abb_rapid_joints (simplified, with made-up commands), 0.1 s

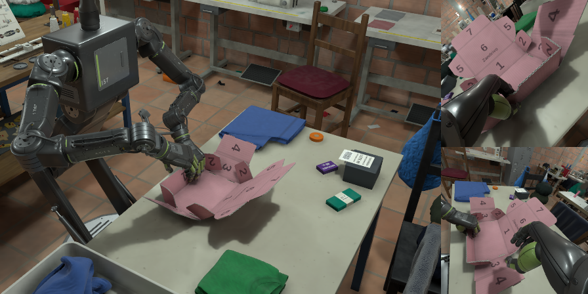R joints 62 54 -59 96 100 -64 -6, 482 -177 217, -25 26 -93, 71 71 1, 32, tips 15 23 124, 21 70 125, 4 70 125, -13 70 122, -28 72 109. L joints 29 30 -70 115 4 -69 61, 389 20 20, 6 -11 -99, -95 30 -9, 0, tips 17 -41 123, 21 -54 124, 4 -51 123, -13 -50 122, -28 -52 109. Torso joints 436. Base. Camera 1168 -1151 1059, -41 73 -54, 87 50 2
T_ROB_R: MoveAbsJ [62.2,54.4,-59.0,95.8,100.0,-64.2,-6.1], v10, fine, tool0;
T_ROB_R: g_MoveTo 31.5;
T_ROB_R: Set_thumb [14.9,23.2,124.2];
T_ROB_R: Set_index [20.7,69.6,125.3];
T_ROB_R: Set_middle [3.9,69.9,125.3];
T_ROB_R: Set_ring [-12.5,69.7,121.9];
T_ROB_R: Set_little [-27.9,72.2,109.0];
T_ROB_L: MoveAbsJ [29.3,30.2,-70.4,115.2,4.3,-68.6,61.5], v10, fine, tool0;
T_ROB_L: g_MoveTo 0.0;
T_ROB_L: Set_thumb [16.7,-40.8,123.0];
T_ROB_L: Set_index [20.6,-53.8,124.4];
T_ROB_L: Set_middle [4.2,-51.2,123.2];
T_ROB_L: Set_ring [-12.7,-50.5,121.7];
T_ROB_L: Set_little [-27.9,-52.3,109.4];
Set_torso [436.1];
Set_base [0.0,0.0,0.0];

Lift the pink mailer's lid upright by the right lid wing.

T_ROB_R: MoveAbsJ [62.3,54.3,-58.8,91.5,100.8,-64.5,-0.4], v200, fine, tool0;
T_ROB_R: g_MoveTo 22.7;
T_ROB_R: Set_thumb [14.9,27.2,124.2];
T_ROB_R: Set_index [20.6,67.6,125.3];
T_ROB_R: Set_middle [3.9,68.9,125.3];
T_ROB_R: Set_ring [-12.5,69.5,121.9];
T_ROB_R: Set_little [-27.8,71.9,109.0];
T_ROB_L: MoveAbsJ [28.7,29.6,-71.1,113.2,4.2,-67.6,61.5], v100, fine, tool0;
T_ROB_L: Set_thumb [19.0,-65.4,111.5];
T_ROB_L: Set_index [19.9,-40.0,118.6];
T_ROB_L: Set_middle [4.5,-46.7,121.6];
T_ROB_L: Set_ring [-12.6,-51.0,121.6];
T_ROB_L: Set_little [-27.9,-52.2,109.4];
Set_base [0.1,0.0,0.0];
